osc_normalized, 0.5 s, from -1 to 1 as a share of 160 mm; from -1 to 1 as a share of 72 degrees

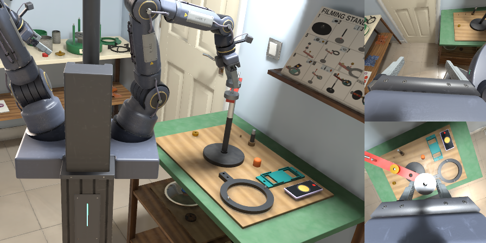R 90 -510 1176, 3 -35 -94, -100 -9 0, 55. L 370 205 1193, 46 -61 -64, -87 -45 -20, 110. Base. Camera -1337 -54 1717, 88 -17 -44, -14 -98 10

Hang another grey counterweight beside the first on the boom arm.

[-0.001, 0.003, -0.054, 0.000, 0.000, 0.000, 0.17, 0.000, 0.000, 0.000, 0.000, 0.000, 0.000, -1.00, 0.000, 0.000, 0.000]
